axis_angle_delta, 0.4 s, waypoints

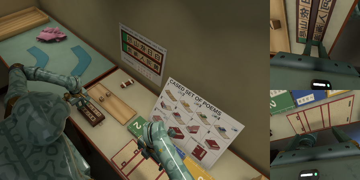R 383 -231 215, -1 0 -100, -1 -100 0, 110. L 358 313 45, -1 0 -100, -100 0 1, 22. Base. Camera 133 -392 994, 45 46 -77, 72 -69 1

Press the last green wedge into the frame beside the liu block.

right position: 0.1 0.0 0.0; rotation: -0.31 0.95 0.06 0.2
left position: 0.0 0.0 -1.2; rotation: 0.34 0.94 -0.05 0.2; gripper: 1.3
base: 0.0 0.0 0.0
